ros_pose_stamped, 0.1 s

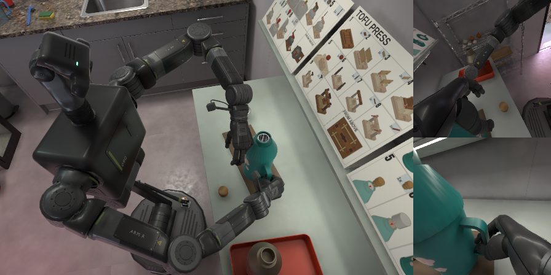R 553 112 896, -24 67 -71, 94 34 0, 0, tips 15 40 124, 24 48 125, 6 49 125, -10 41 61, -21 40 55. L 400 104 1070, -23 -11 -97, -46 89 1, 60, tips 15 -9 124, 24 -85 125, 7 -84 125, -10 -40 66, -21 -39 59. Base. Camera 445 -368 1849, -15 56 -82, 98 17 -7
right_pose: {position: {x: 0.5526, y: 0.1121, z: 0.8956}, orientation: {x: -0.529, y: -0.757, z: -0.220, w: 0.314}}
right_gripper: {position: 0.0000}
right_thumb: {thumb_x: 0.0148, thumb_y: 0.0397, thumb_z: 0.1241}
right_index: {index_x: 0.0238, index_y: 0.0483, index_z: 0.1249}
right_middle: {middle_x: 0.0061, middle_y: 0.0488, middle_z: 0.1254}
right_ring: {ring_x: -0.0096, ring_y: 0.0412, ring_z: 0.0607}
right_little: {little_x: -0.0210, little_y: 0.0403, little_z: 0.0553}
left_pose: {position: {x: 0.3996, y: 0.1039, z: 1.0696}, orientation: {x: 0.235, y: -0.964, z: 0.027, w: 0.123}}
left_gripper: {position: 0.0604}
left_thumb: {thumb_x: 0.0153, thumb_y: -0.0090, thumb_z: 0.1244}
left_index: {index_x: 0.0236, index_y: -0.0846, index_z: 0.1253}
left_middle: {middle_x: 0.0065, middle_y: -0.0844, middle_z: 0.1252}
left_ring: {ring_x: -0.0095, ring_y: -0.0399, ring_z: 0.0657}
left_little: {little_x: -0.0215, little_y: -0.0388, little_z: 0.0592}
base: {forward: 0.0000, left: 0.0000, turn_left: 0.000}

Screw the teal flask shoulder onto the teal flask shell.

right_pose: {position: {x: 0.5524, y: 0.1120, z: 0.8956}, orientation: {x: -0.529, y: -0.757, z: -0.220, w: 0.314}}
right_thumb: {thumb_x: 0.0152, thumb_y: 0.0440, thumb_z: 0.1221}
right_index: {index_x: 0.0227, index_y: 0.0450, index_z: 0.1237}
right_middle: {middle_x: 0.0060, middle_y: 0.0455, middle_z: 0.1241}
right_ring: {ring_x: -0.0097, ring_y: 0.0412, ring_z: 0.0604}
right_little: {little_x: -0.0214, little_y: 0.0404, little_z: 0.0557}
left_pose: {position: {x: 0.3868, y: 0.0827, z: 1.0345}, orientation: {x: 0.361, y: -0.921, z: 0.056, w: 0.138}}
left_gripper: {position: 0.0602}
left_thumb: {thumb_x: 0.0156, thumb_y: -0.0088, thumb_z: 0.1243}
left_index: {index_x: 0.0235, index_y: -0.0850, index_z: 0.1252}
left_ring: {ring_x: -0.0096, ring_y: -0.0398, ring_z: 0.0657}
left_little: {little_x: -0.0213, little_y: -0.0388, little_z: 0.0592}
base: {forward: 0.0001, left: 0.0000, turn_left: 0.000}
